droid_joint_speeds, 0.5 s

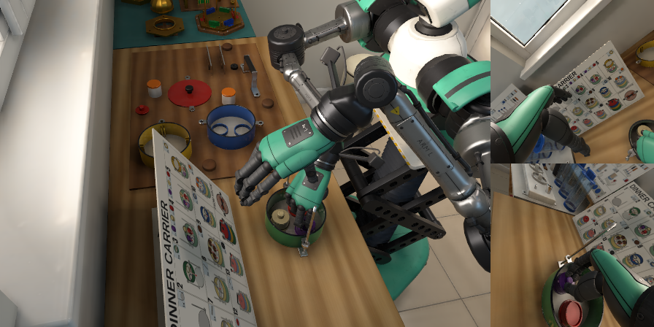R joints 90 -5 -89 93 49 -69 55, 391 251 56, 1 1 -100, 68 74 1, 8, tips 15 34 124, 24 57 125, 6 56 125, -10 43 56, -22 41 51. L joints 95 69 -45 106 78 -98 30, 505 334 315, 0 0 -100, -100 0 0, 96, tips 15 12 123, 21 -106 124, 4 -106 125, -13 -107 122, -28 -104 102. Torso joints 199. Base. Camera 646 716 802, -15 -66 -74, -98 19 2

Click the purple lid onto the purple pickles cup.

[-0.06, -0.01, -0.04, -0.06, -0.03, 0.06, -0.02, 1.00, 0.000, 0.002, -0.002, 0.000, 0.000, 0.000, 0.000, 0.000, 0.000, 0.000, 0.000, 0.000, 0.000, 0.000, 0.000, 0.00, 0.00, 0.00, -0.02, 0.00, 0.01, -0.01, 0.00, 0.000, 0.000, 0.000, 0.000, 0.000, 0.000, 0.000, 0.000, 0.000, 0.000, 0.000, 0.000, 0.000, 0.000, 0.000, -0.001, 0.000, 0.000, 0.000]
